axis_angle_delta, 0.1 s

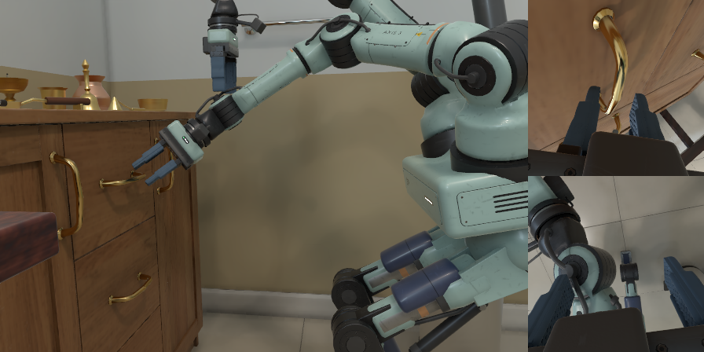R 419 -93 525, 0 0 -100, 0 -100 0, 94. L 564 50 344, 70 46 -55, -62 0 -79, 33. Camera 172 863 457, 16 -98 -14, -99 -16 -2

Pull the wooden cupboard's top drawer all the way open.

left position: 1.8 1.1 -1.5; rotation: -0.44 -0.66 -0.61 0.1
